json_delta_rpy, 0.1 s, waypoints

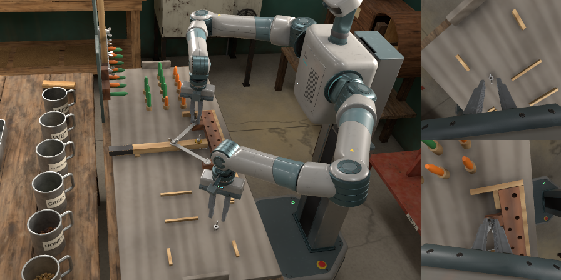R 517 -124 64, 0 0 -100, -94 33 0, 14. L 546 406 89, 0 0 -100, 88 -47 0, 30. Base. Camera 861 1321 1204, -21 -74 -64, -97 21 8

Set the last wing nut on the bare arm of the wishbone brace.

{"right": {"position": {"x": 1.1, "y": 0.6, "z": 0.3}, "rotation": {"roll": 0.0, "pitch": -0.4, "yaw": -0.7}, "grip": 0.00}, "left": {"position": {"x": -1.0, "y": -2.3, "z": -28.7}, "rotation": {"roll": 0.0, "pitch": 0.0, "yaw": -0.3}}, "base": {"forward": 0.0, "left": -0.3, "turn_left": 0.0}}
